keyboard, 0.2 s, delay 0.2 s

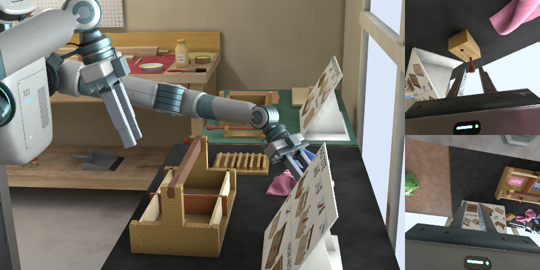R -154 353 1079, 30 95 -4, 15 -1 99, 34. L 295 644 1462, 50 64 -58, 75 0 66, 38. Base. Camera 1559, -1 31 95, 100 3 0

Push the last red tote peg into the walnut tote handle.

-
